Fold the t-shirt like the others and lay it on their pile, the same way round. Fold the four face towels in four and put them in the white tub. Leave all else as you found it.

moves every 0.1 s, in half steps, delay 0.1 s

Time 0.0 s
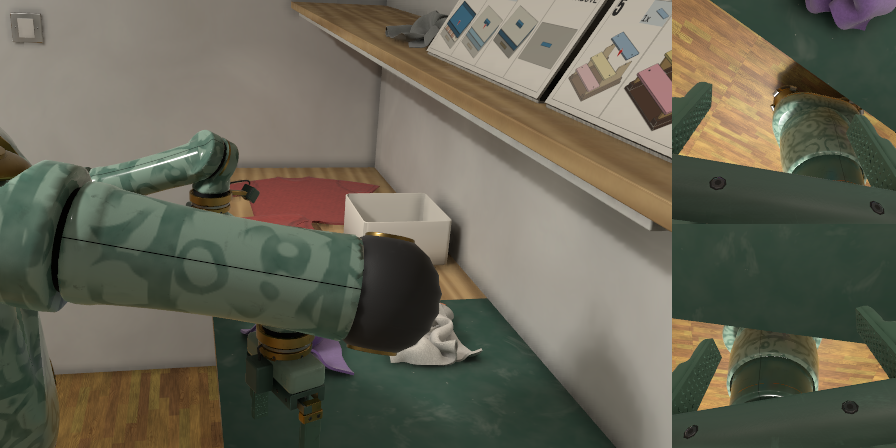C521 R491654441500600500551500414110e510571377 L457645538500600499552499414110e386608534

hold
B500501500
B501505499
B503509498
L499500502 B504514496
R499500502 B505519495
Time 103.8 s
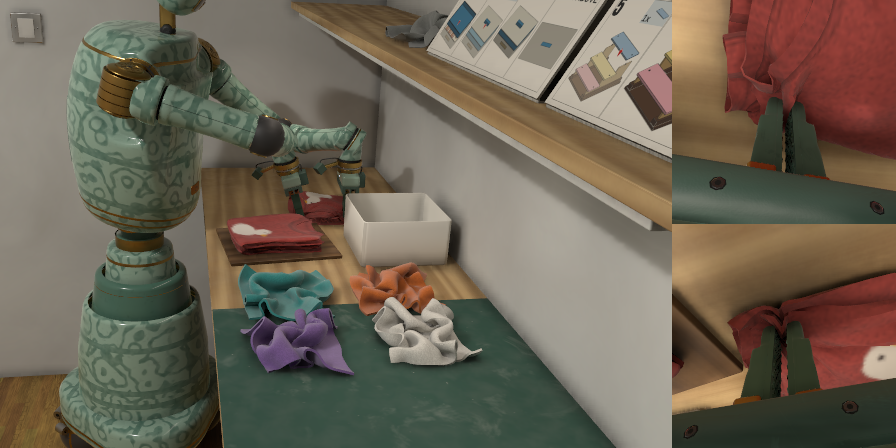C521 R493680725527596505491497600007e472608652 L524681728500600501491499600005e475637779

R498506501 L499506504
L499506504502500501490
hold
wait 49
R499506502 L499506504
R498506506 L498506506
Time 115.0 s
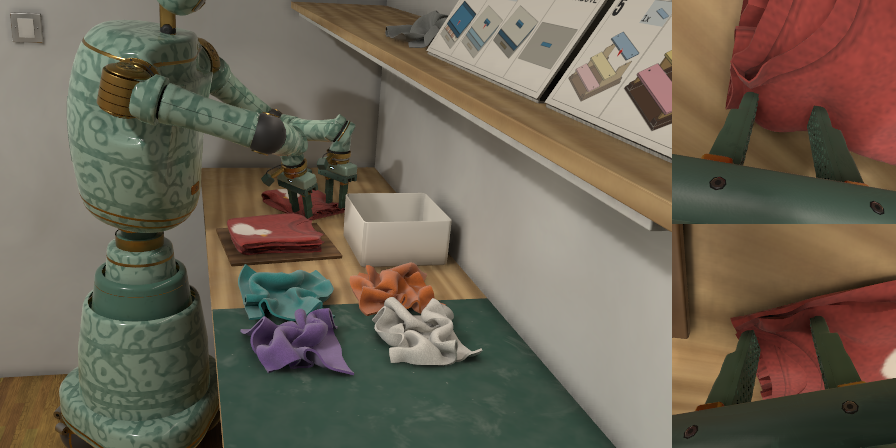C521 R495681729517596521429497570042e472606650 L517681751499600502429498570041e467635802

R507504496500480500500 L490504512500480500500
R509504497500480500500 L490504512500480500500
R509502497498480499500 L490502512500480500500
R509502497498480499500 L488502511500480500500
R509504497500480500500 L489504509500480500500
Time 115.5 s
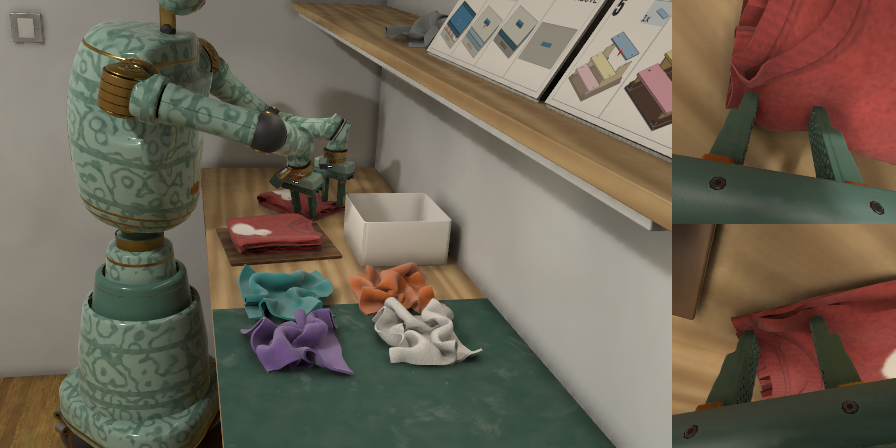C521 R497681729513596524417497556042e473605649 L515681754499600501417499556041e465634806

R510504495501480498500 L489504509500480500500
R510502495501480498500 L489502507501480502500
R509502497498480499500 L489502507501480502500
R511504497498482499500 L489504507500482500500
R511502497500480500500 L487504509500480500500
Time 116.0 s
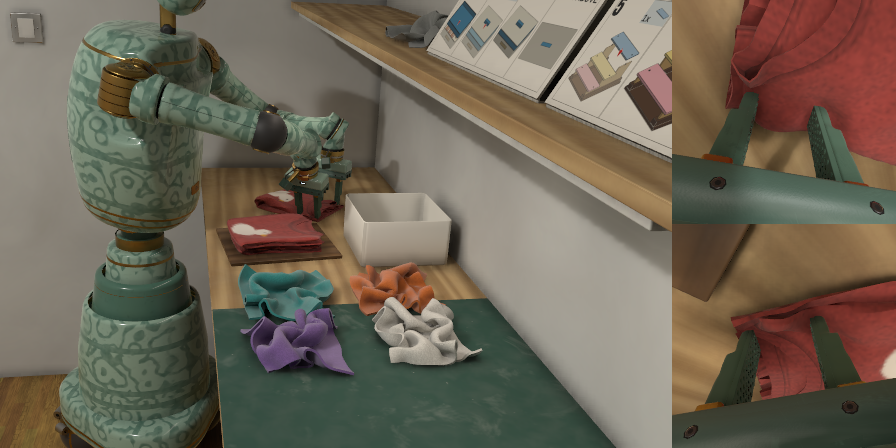C521 R500681728509596526409497540042e473604648 L512681756498600501409498541041e464633808

R511502497500480500500 L488502507500480500500
R511504497498480499500 L488502505500480500500
R511502499499480498500 L488504505500480500500
R511502499501480498500 L488504505500480500500
R511502497500480500500 L488502505500480500500
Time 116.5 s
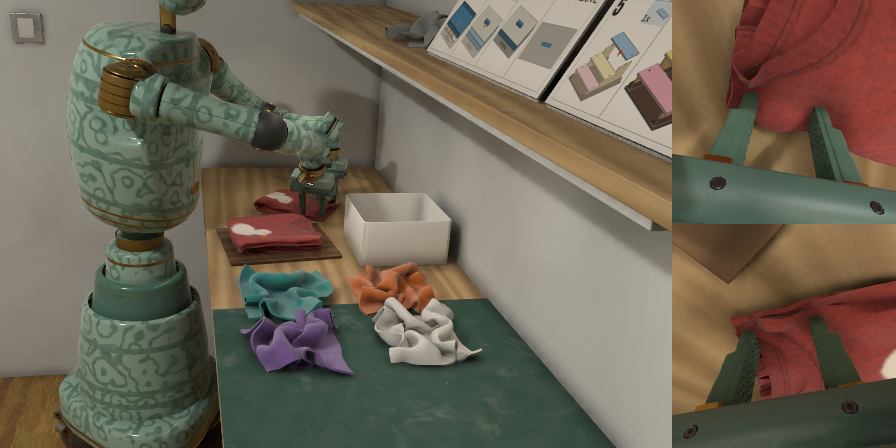C521 R502681727504596527403497523042e473604649 L510681758499600501403498523041e462632811

R511504497500480500500 L486502504500480500500
R511504499498480499500 L486504504499480502500
R511502499498482499500 L487504502499482502500
R511502499501484498500 L489502501500482500500
R511504499501486498500 L490502499500484500500
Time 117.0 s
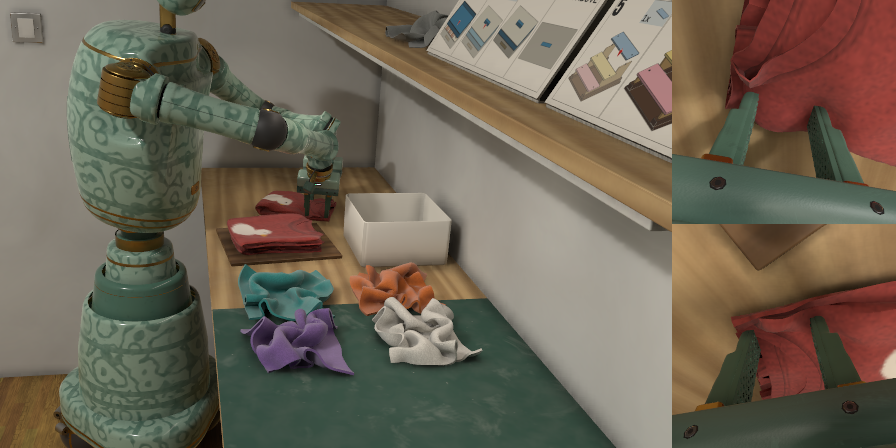C521 R505681727499596528400497506042e473604652 L507681758498600500400498506041e461631813

R507504498498488499500 L492504500500488500500
R504502499498492499500
hold
hold
hold
R502494501 L498494499500498500500
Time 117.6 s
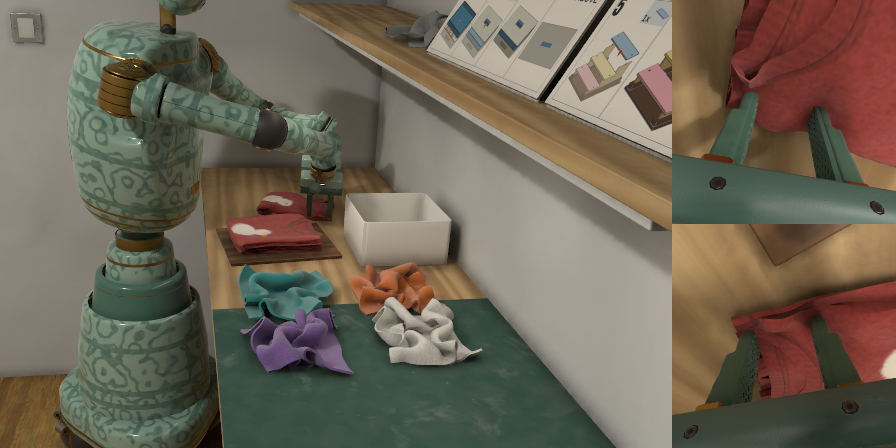C521 R506681727497596527400497500042e473604653 L506681758498600500400498501041e460631814

R502482501 L498482499
R501468498 L498468499
R498458499501500498497 L498458499500500500497
R500452500 L500452500
R504448501 L504450501
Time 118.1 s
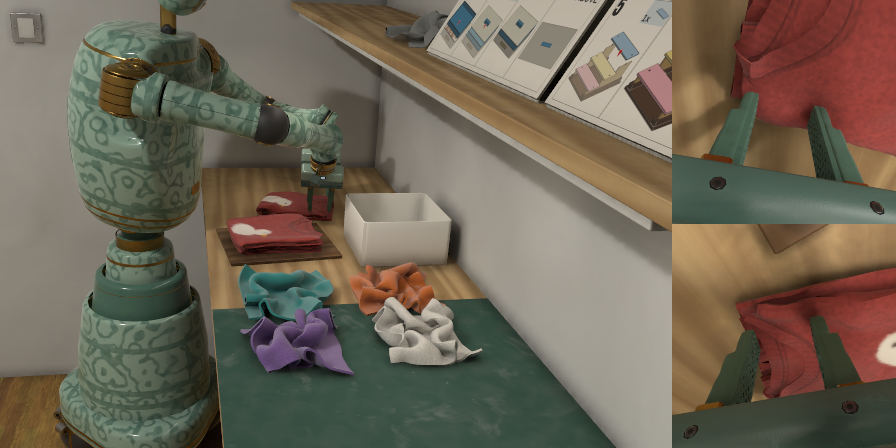C521 R506673727498596527400498500039e474599651 L506674758498600500400498500038e463626816

R508450502 L508450500
R508456502 L508454500
R508464502 L508464502
R506474500 L508474502
R504486501 L504486501
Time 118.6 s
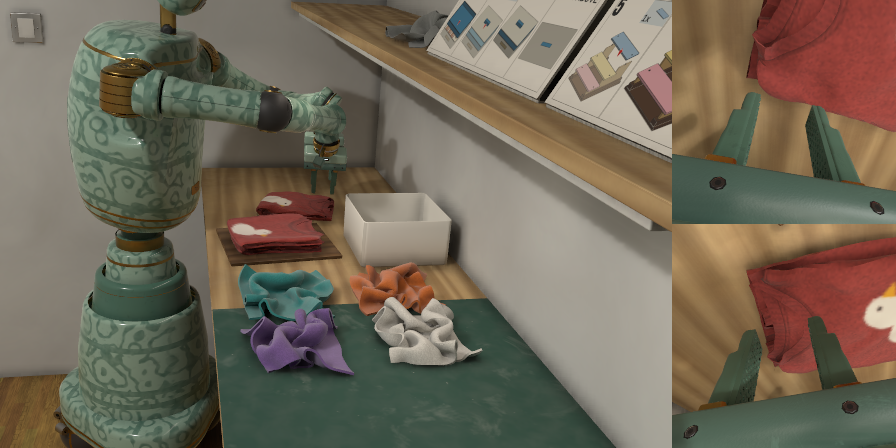C521 R508662728498596527400498500039e475592651 L508662759498600500400498500038e467619817

hold
hold
R498500499
hold
B496495504
B489485512
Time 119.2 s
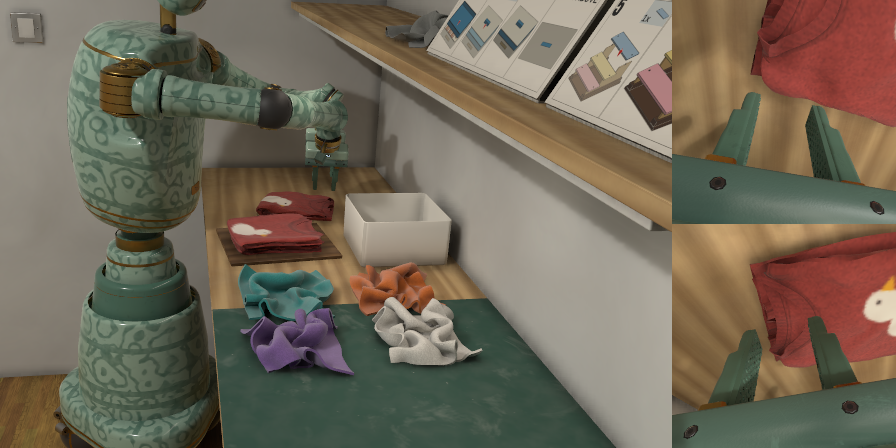C521 R509661728498596527400498500039e474592651 L508661759498600500400498500038e466619817

B482475521
B477467528
B473461534
B470457537
B470456537
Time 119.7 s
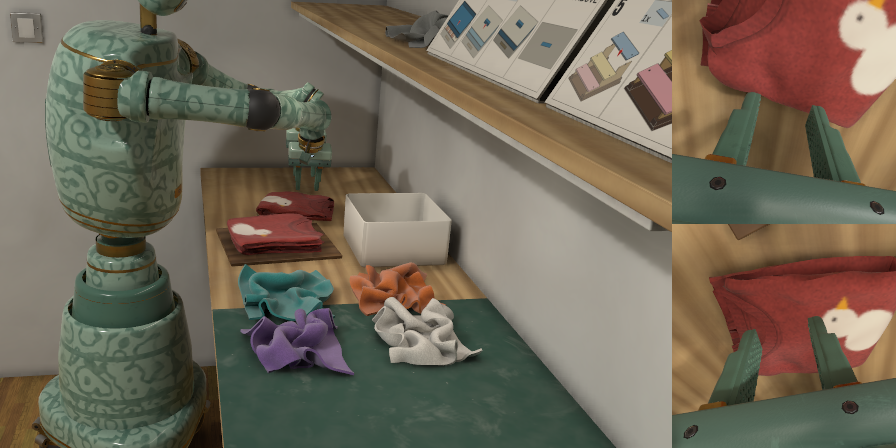C521 R493661725495596527400498491039e465592645 L489661756498600500400498490038e440619809

B471458535
B475465530
B480472524
B487481516
hold
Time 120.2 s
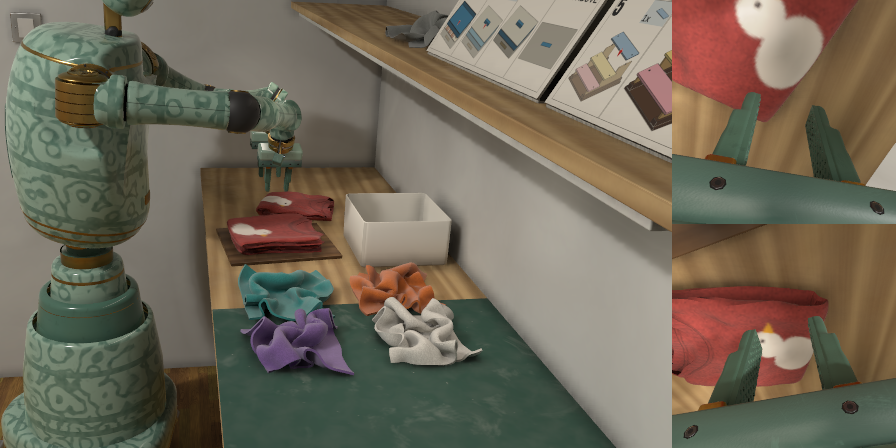C521 R474661720493596526402498480039e457592638 L467661750498600500402498479038e415619799

hold
hold
hold
hold
hold
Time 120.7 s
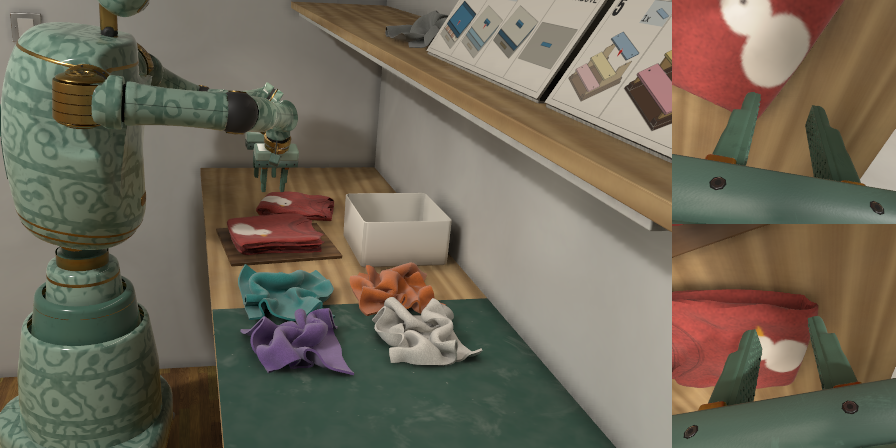C521 R474661720492596526402498479039e457592638 L467661750498600500402498479038e415619798

hold
hold
hold
R491502508499504498500 L500502508501504498500
R486506519497510495500 L502504520501510496500
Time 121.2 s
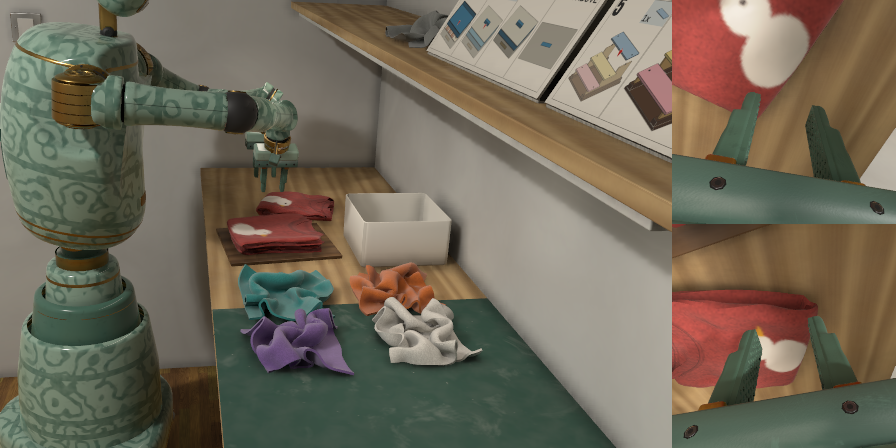C521 R473661720493596526402498481039e457592638 L467662751499600500402499480038e414619799

R479510527496514493500 L503508530500514494500
R476512530495518490500 L504512537500518492500
R474518530495520490500 L506518537501520490500
R476522530495522488500 L506522535502522488500
R482526526493522488500 L506526529500522487500
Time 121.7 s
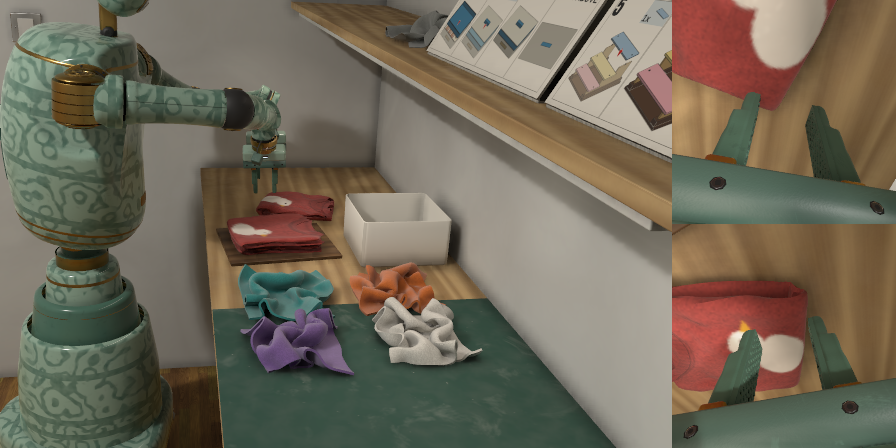C521 R468666728505597522400506497039e454592647 L468666760506600500400506497038e406622802

R487528517493522488500 L504528520499522489500
R491532510495520490500 L503530511500520492500
R497534503496514493500 L503532505502514492500e479524494
R500536500 L502536501502508494500
R500534500 L500536500
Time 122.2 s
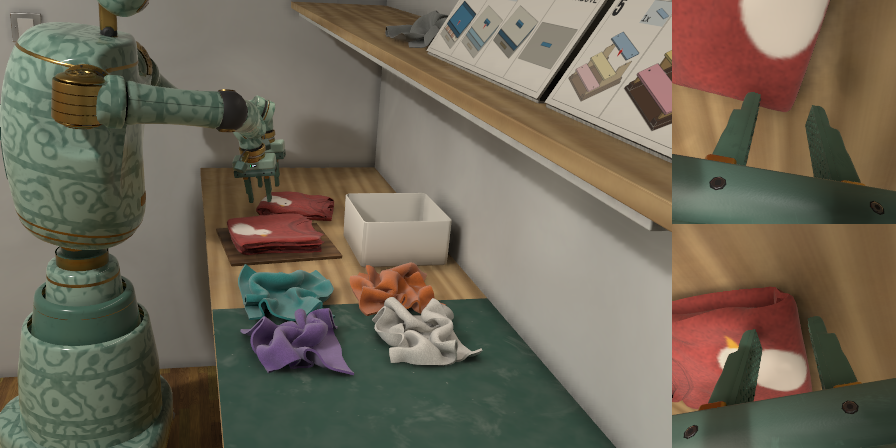C521 R466675731516598516402514511039e450596654 L469674763514599498402514512038e400627801

R500530500500502500500 L500530500500500500500
R500524500 L500524500
R500512500 L501512498
hold
hold
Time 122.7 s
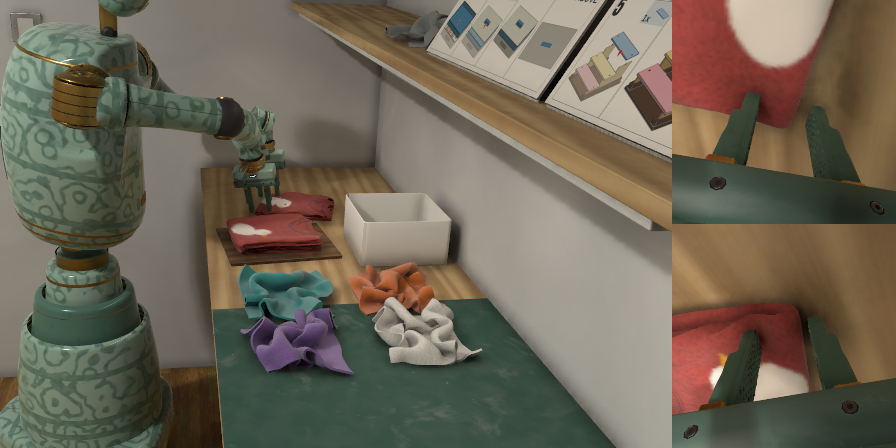C521 R466680731516598515402514512039e449600655 L470680763514599498402514512038e399629800

hold
R498500499 L498500501
R498504499 L498504499
R500506500 L498506499
R500506500 L500506500
R498504499 L500504500
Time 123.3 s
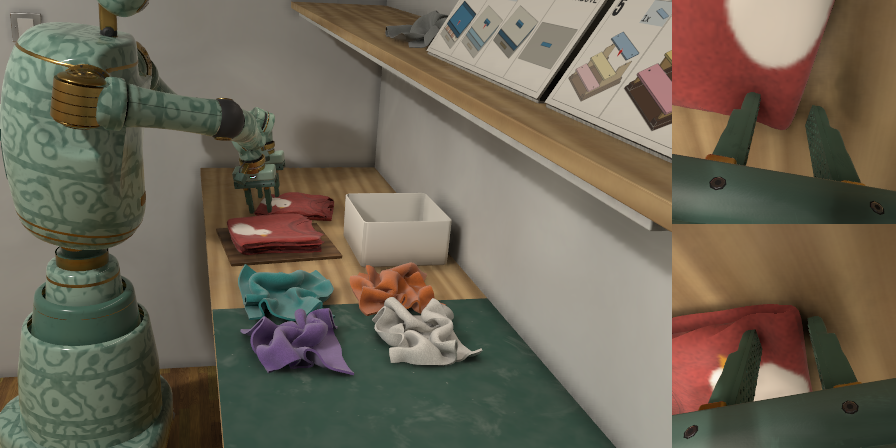C521 R466681731516598515402514512039e449600655 L470681763514599499402514512038e399630799

R498504499 L498506499
R500506500 L498506499
hold
L500504500
hold
L500506500
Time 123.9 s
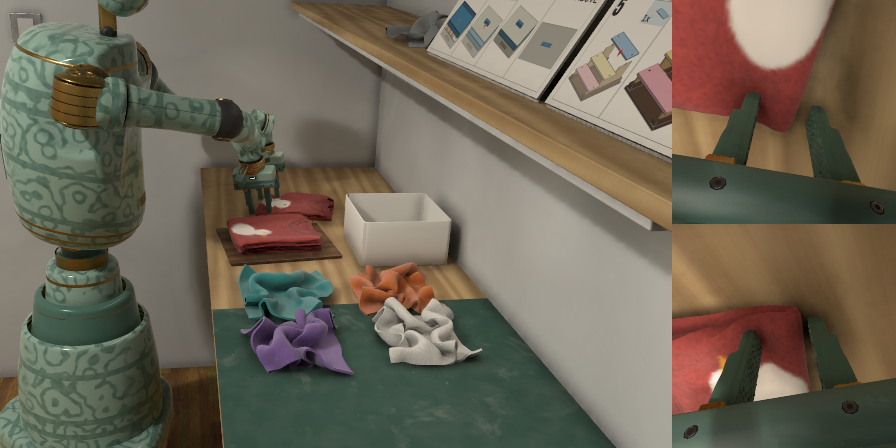C521 R466681731516597515402514512039e448601655 L470682763514599498402514512038e399630799

R500506500
hold
L498504499
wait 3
R501506498501500498500 L500506500500500500500
R501506498499500496500 L500506500499500498500
R501506498497500495500 L498506499499500496500
R501508498497498495500
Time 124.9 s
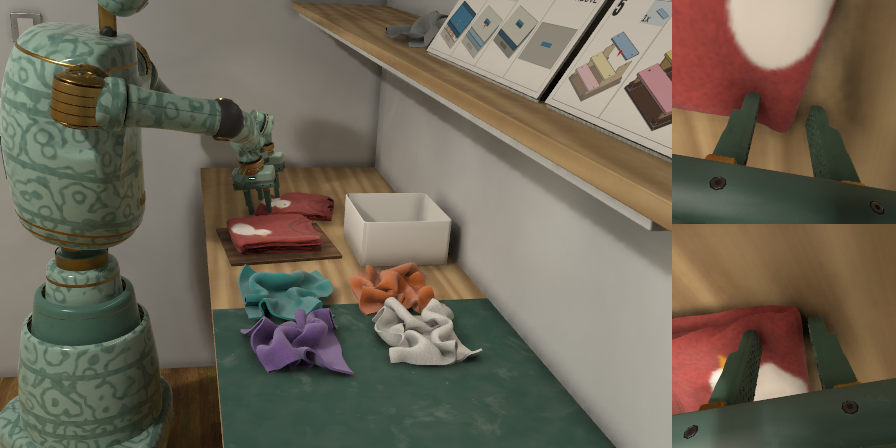C521 R466681731519597515402517512039e448600656 L470682763516599498402516511038e397630800

R501508498499498496500 L500508500500500500500
R501506498501500498496 L500506500500500500497
R502506499
R505506497499500498494 L502506499501500498493
R507504498 L504504499
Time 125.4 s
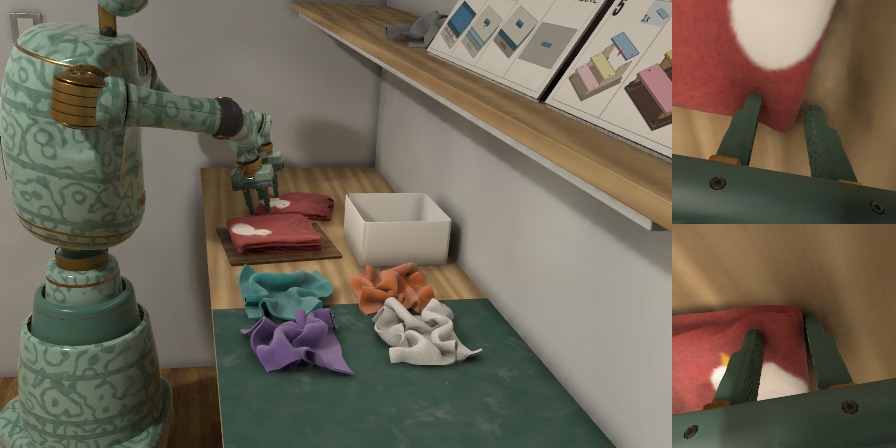C521 R466681731521597515403519512032e448600656 L470682763518598498402518511032e397630800

R507504498499500498494 L506504500499500498495
R509506498 L507506498
R507504498501500498497 L504504499501500498495
R507504498501500498500 L504504499501500498500
R507506498499500498495 L504506499499500498496
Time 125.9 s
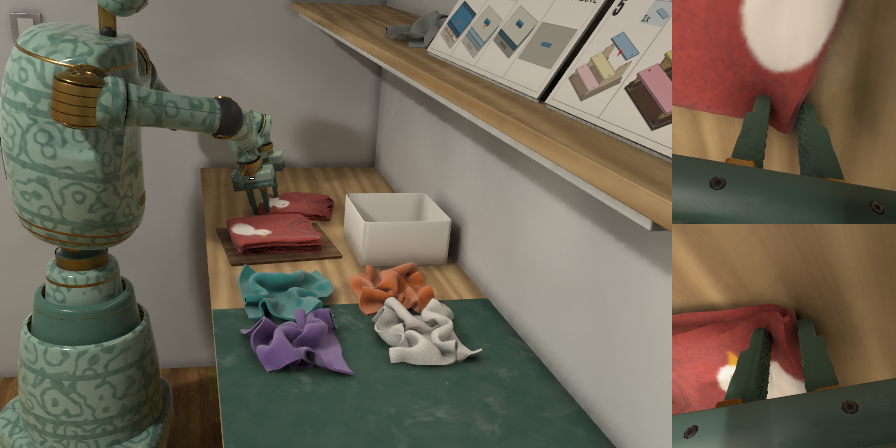C521 R467681731523596515403522511023e448600656 L471681763520598498403520511022e397630799

R507504498499500496500 L504506499499500498500
R505504497499500496495 L504506499499500498496
R507506498499500496500 L504504499501500496500
R506506500499500496495 L504504499501500496495
R507504498499502496500 L504506499499500496500
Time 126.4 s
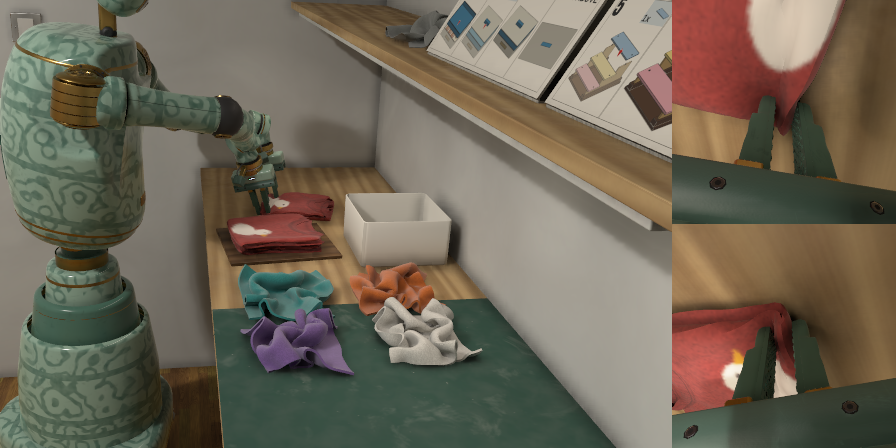C521 R468681731527595514404526511012e448599657 L472681762524597498404524511012e396631799

R505506497499502496496 L506506500497500495496
R505506497498500493500 L506506502500500494500
R505506497498500493496 L504506501500500494496
R504504499
R504506499
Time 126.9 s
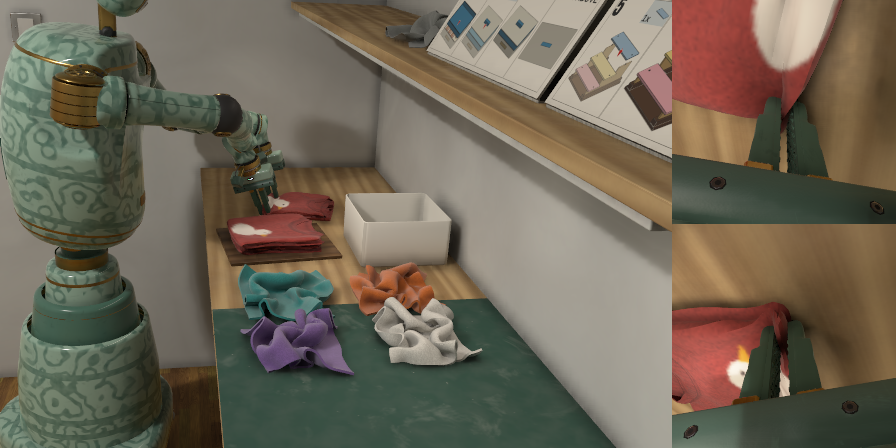C521 R469681730533594514406531511008e448598657 L473681763529596497405529511007e394631800

L502506499
hold
hold
hold
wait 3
R507494498500500500500e504504493 L504496499500500500500
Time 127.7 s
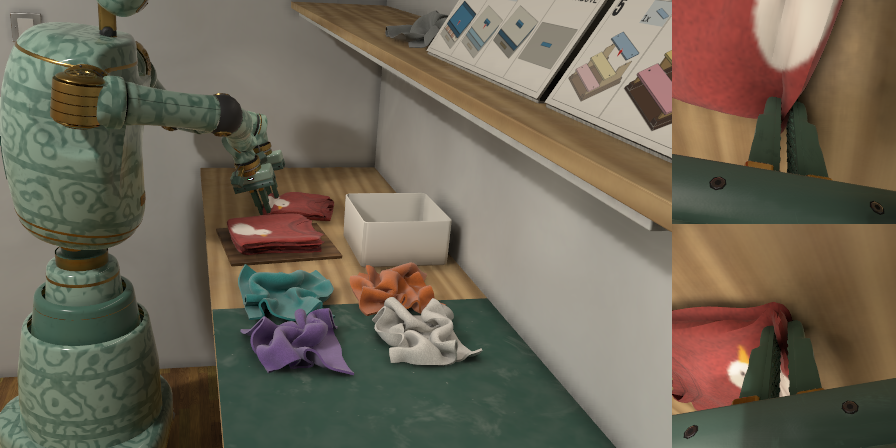C521 R469681731533594513406531511008e448598657 L473681762529596497405530511007e394631800

R511480497501500498500e507496490 L509482498
R516466494499500498500 L514466496499500498500
R518454495499500496500 L518452495499500496500
R521446494499500496500 L520444496499500496500
R523444494499500496500 L523442494500498494500
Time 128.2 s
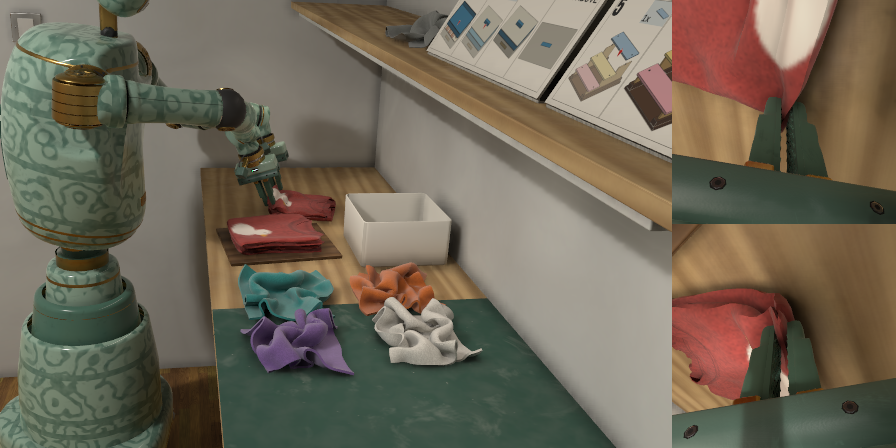C521 R473671729535593513407534511008e450593655 L477672762532595496406532511007e398628801

R527440494500498494500 L525442493500498494500
R527440494498496491500 L525442493500496492500
R528442492498496491500 L525442493498496491500
R528444492498496491500 L523442492498496491500
R528444490498496491500 L524442490498496491500
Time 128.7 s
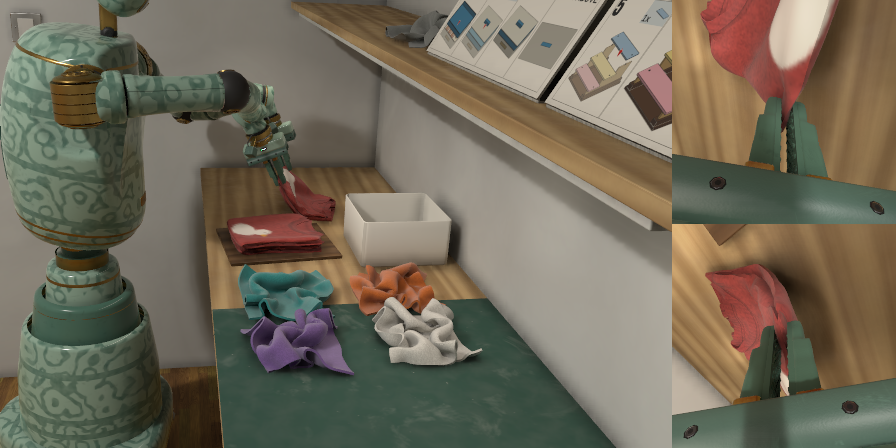C521 R481656728541590514409540508008e452582652 L484656760538592497408538508007e405624801

R529444488498496491500 L522444488498496491500
R527442485499496489500 L522442484499496489500e528494490
R527442481499494489500 L522442482501494490500
R526442476500494492500 L521442479500494492500
R526442475500494492500 L522442475498494491500
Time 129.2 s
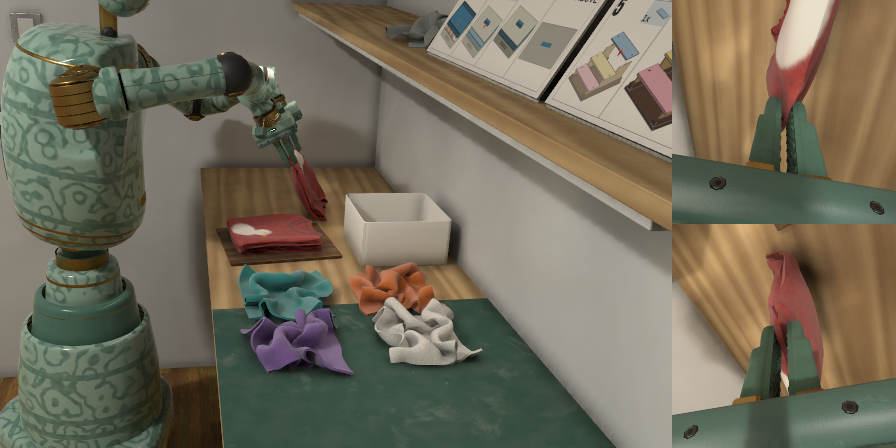C521 R489641723548587515412548504008e453572646 L490641756546589498411546504007e413621799

R526446470498494491500 L519446470499494489500
R524452468498494491500 L518452468501494490500
R526460464500494492500 L513460462500492492500
R525468459500490494500 L513466458499490496500
R525472453499490498500 L512472453499490498500
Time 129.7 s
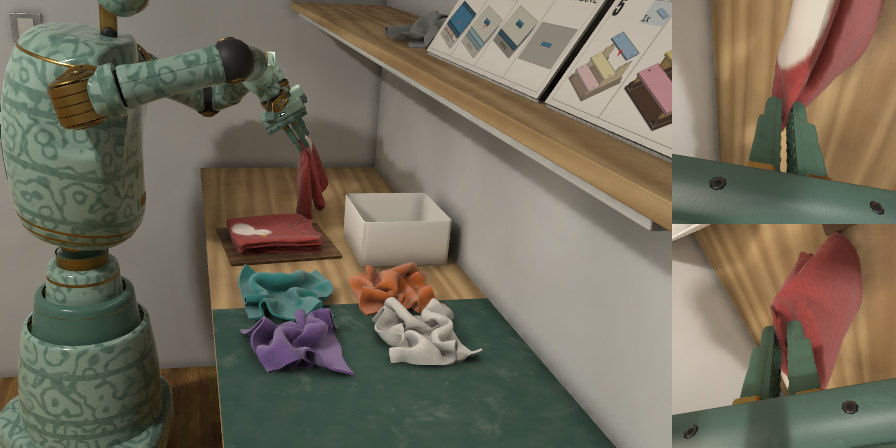C521 R496629714553583519416554498008e455564635 L495629747552585501415552498006e424617793

R524472449501490498500 L511474449501490496500
R525476445501488498500 L510476445501488496500e548486458
R524480442501488498500 L512478441499488498500
R522486442499490498500 L512484441499490498500
R521490444499490498500 L512490441501490498500
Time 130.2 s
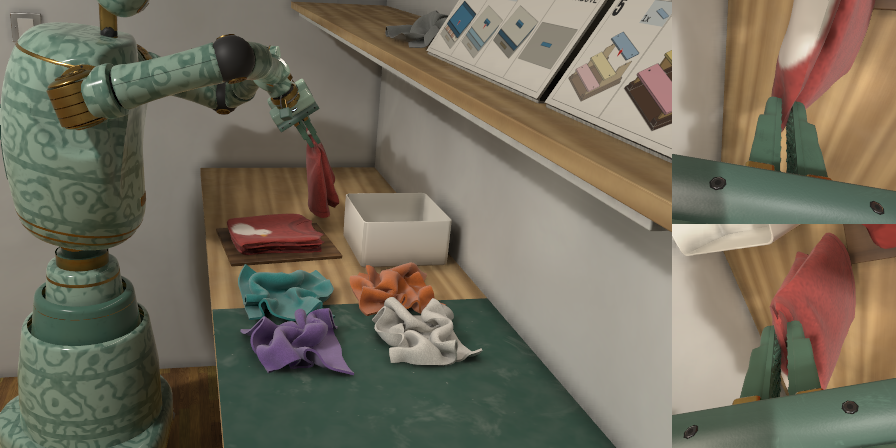C521 R502623700552582524417555489008e456562618 L498624732553584507416554489006e436612783

R521494444501490498500 L509494442501490498500
R520498441501490498500 L509498442501490498500
R520500441500490500500 L508498440498490499500
R519500443500490500500 L508498440498492499500e529490446
R517500443500490500500 L508498440500492500500e529484446
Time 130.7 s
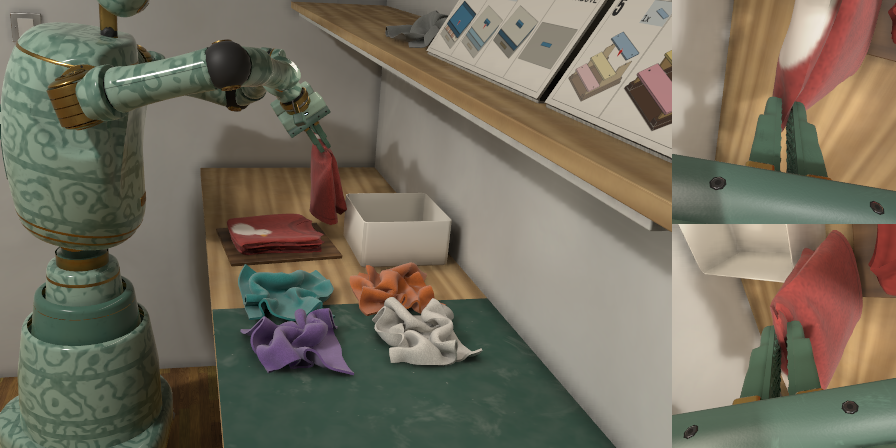C521 R508623685550581529419556482008e455563602 L501623716553584512418554482006e446607770

R515500442500492500500 L508500440500492500500e529468452
R515498444500492500500 L507498442501492498500e524466455
R516498448500492500500 L505498447499492498500
R512498460498494499500 L504498457498494499500
R507500471498496499500 L503500470500496500500
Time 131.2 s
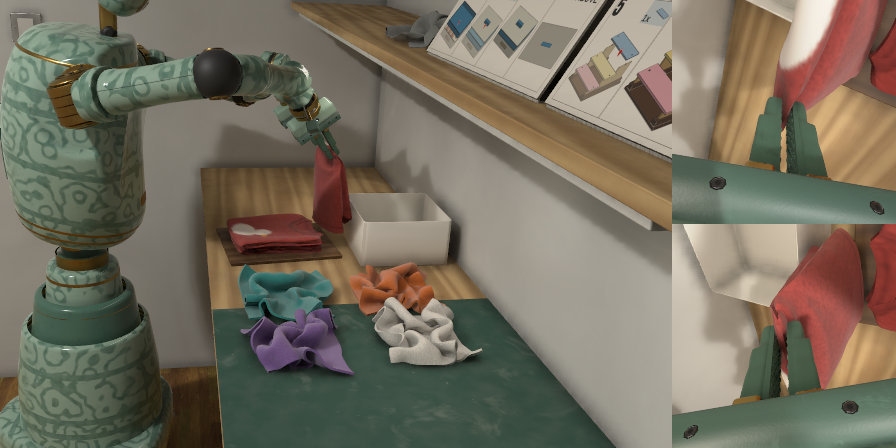C521 R513623671548582532421556476008e452565590 L503623702552584516420555476006e452601758

R503498484 L501498484
hold
hold
L499498502498498499500
hold
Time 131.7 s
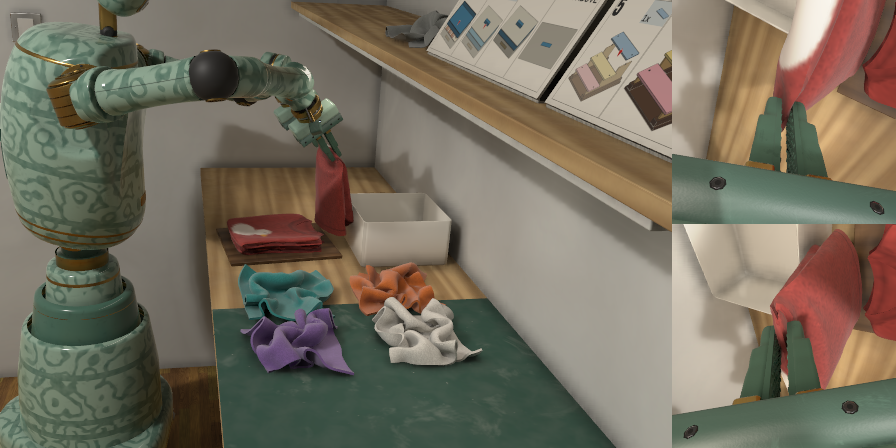C521 R513623669548582532421556475008e451565588 L503623699552584516420555475006e452600755

hold
L498500501500500500500
R500498500500498500500
hold
L500498500
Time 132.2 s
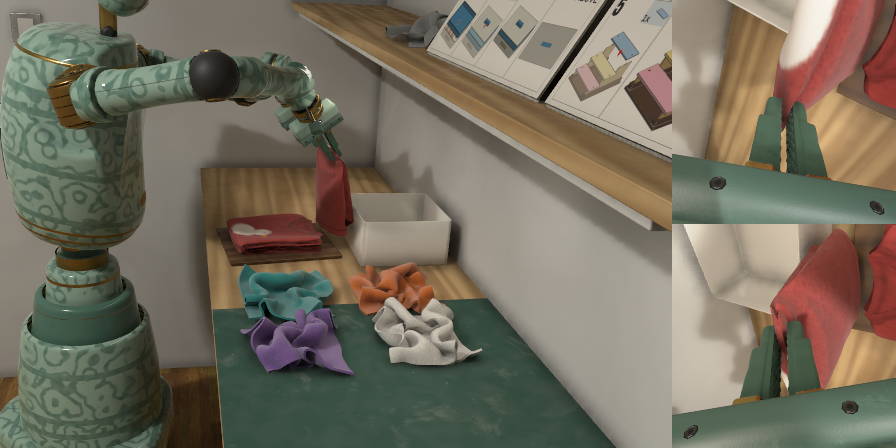C521 R513623669547582533421556475008e451565588 L503623700552584516420555475006e452600756

hold
hold
L498498499
hold
hold
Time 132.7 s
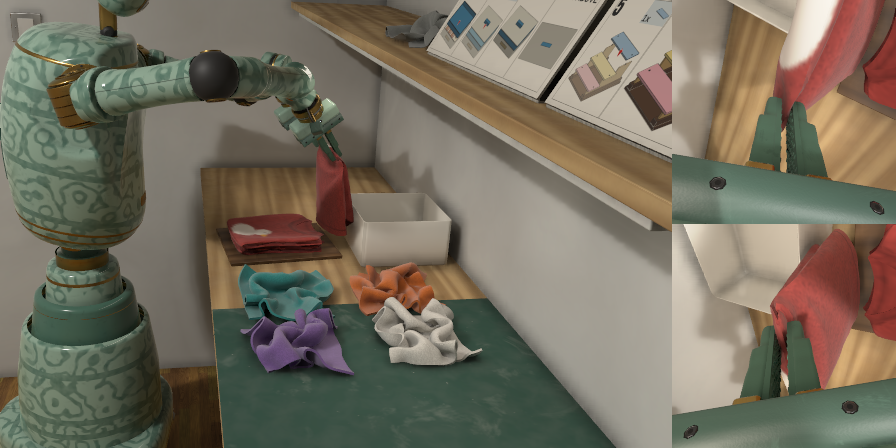C521 R513623669547582533421556475008e451566588 L503623700552584516420555475006e452600755

hold
hold
hold
hold
hold
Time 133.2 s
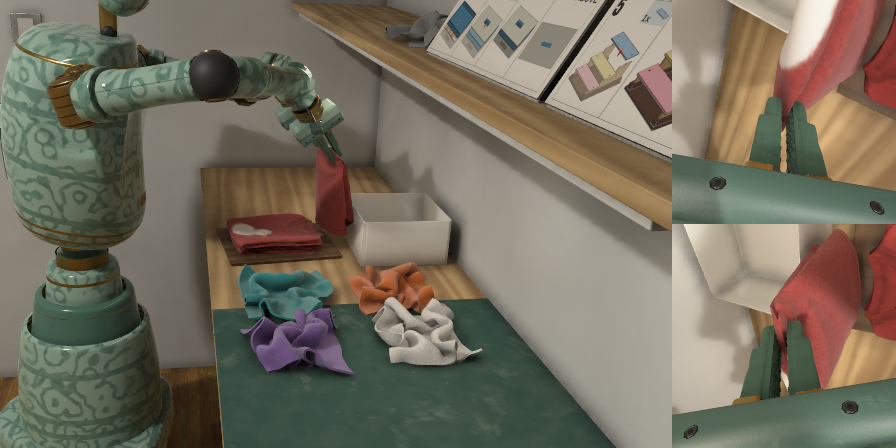C521 R513623669547582533421556475008e451566588 L503623700552584516420555475006e452600755

hold
R490502499 L492500498
R482504497 L483504495
R473506492 L475506492
R467508490 L469508491
R463510491 L466510490e503476509
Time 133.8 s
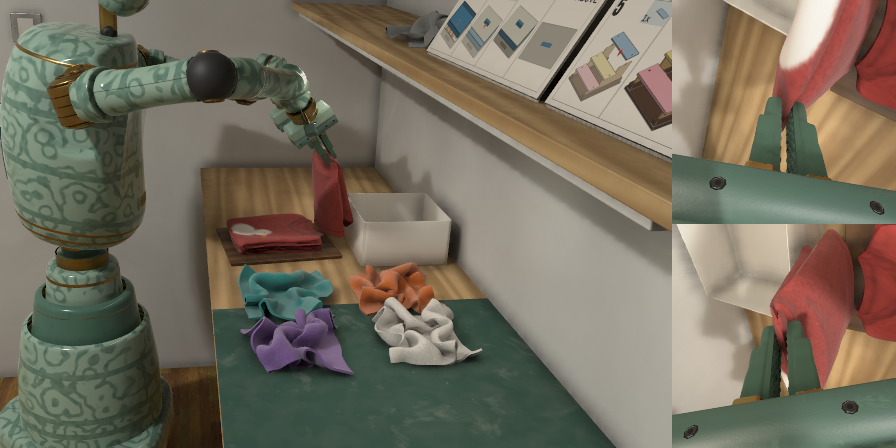C521 R508624667548582533421556475008e450566585 L499625698552584516420555475006e452600756

R463512491 L463512491
R464516489 L463514491499500502500
R464518489499498502500 L464516489
R466520490501498504500 L466520490499500504500
R466522490498500506500 L467522490498500506500
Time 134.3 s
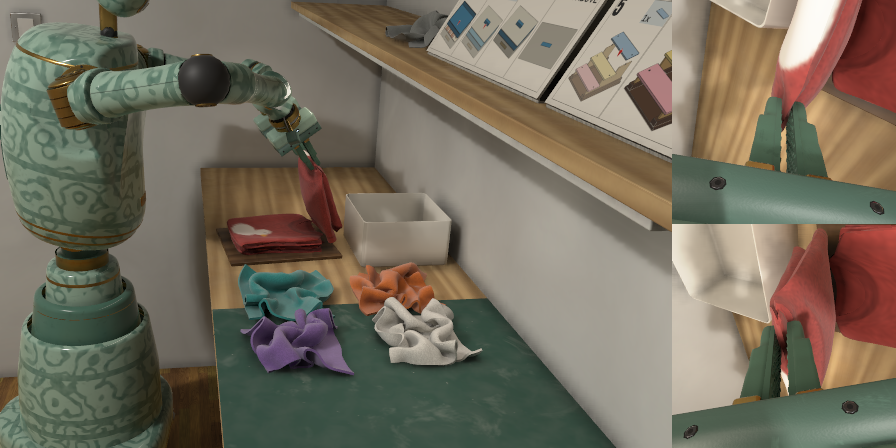C521 R499629664546582533421555475008e448567580 L490629695551584516420554475006e453596757

R467526492 L467526490
R467526492499500504500 L467526490499500504500
R467528490498500506500 L467528490498500506500
R469528491498500506500 L467528490498500506500
R469530493499498504500 L469530491498500506500e498518493
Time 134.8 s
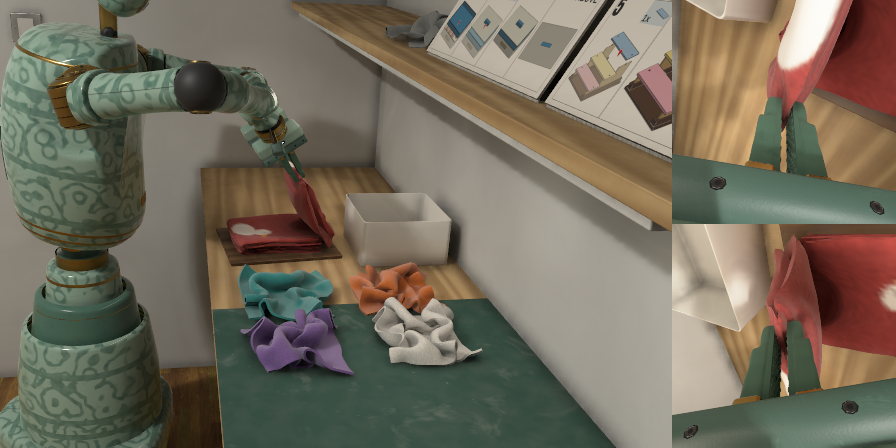C521 R491636662543585532418551474008e447570577 L481636693548587515417550474006e453598756

R469530491499498504500 L471530491e496522493
R469528491498500506500 L469530491499500504500
R469528491 L469530491498500506500
R469528491499500504500 L469528491498500506500
R467528490498500506500 L467528490498500506500
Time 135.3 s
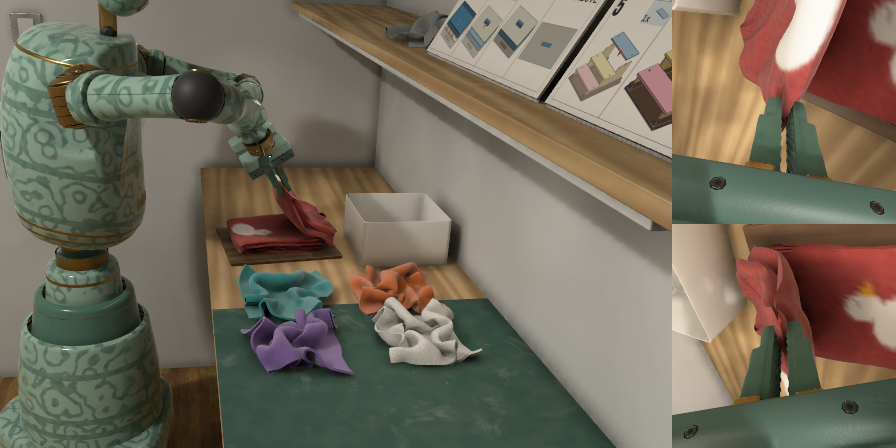C521 R483644659540586531416548474008e446573575 L473645690544589514415546474006e452603755

R467528490498500506500 L467528490
R467526492498498506500 L467526490498498506500
R467526490 L467526490498500506500
R467526490497500503500 L467526490498500506500e496522493
R466526490496500505500 L467528490498500506500
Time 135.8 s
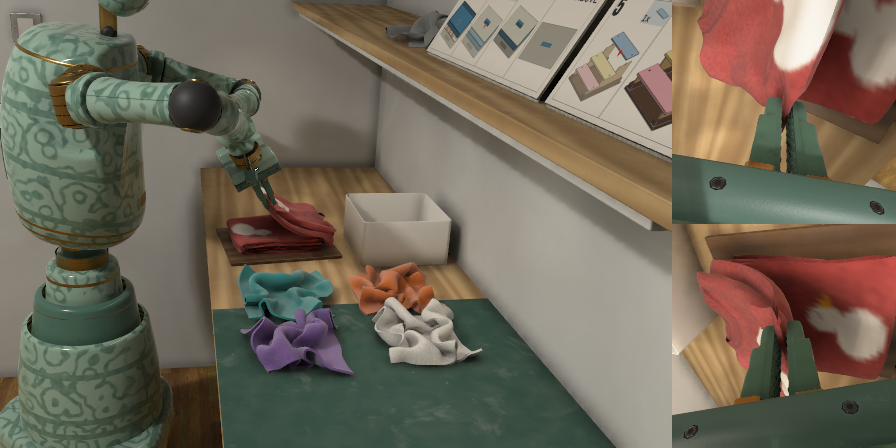C521 R475652657536588530414544473008e445577573 L465652687540591513413542473006e451607752

R467526492498500506500 L467526490498500506500
R467528490498500506500e499510498 L467528490
R469530491498500506500e499510496 L469528491499500504500
R471528491498500506500e499514498 L469530491498500506500
R471530491498500506500e499520498 L473530492498500506500
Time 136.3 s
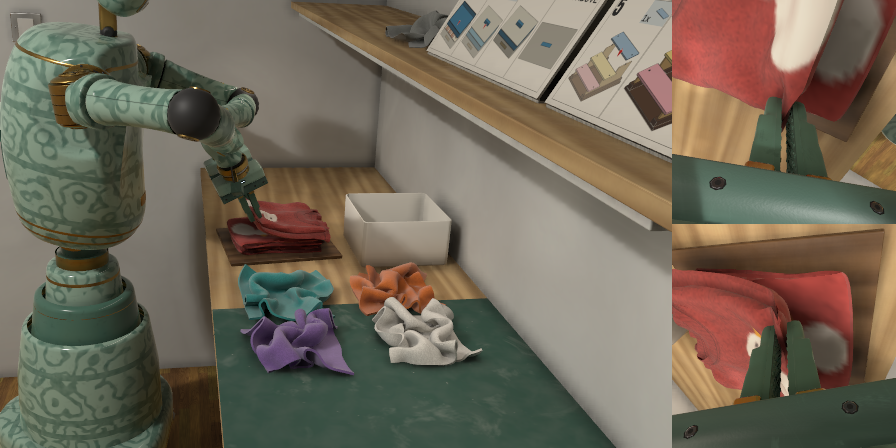C521 R467659654531591528412539472008e445581572 L457660685536593512411538473006e450612750

R475530492498500506500e501516498 L475530492498500506500
R479528494498500506500 L479528494498500508500
R483522495498498506500 L485522495
R489516497 L489516497497500503500
R494510498499500502500 L492510498
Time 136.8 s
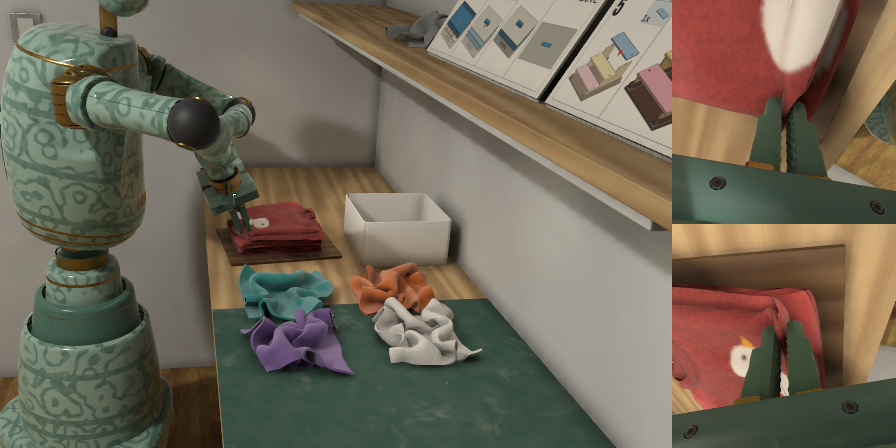C521 R462666653527592527411535471008e445585572 L452667683532594510410533472006e448618749

R496504499
hold
hold
R496498499498500506505 L494496498500500506506
R492494498494500513518 L490492497498498514519
R485490495493500517500 L487490496495498517500
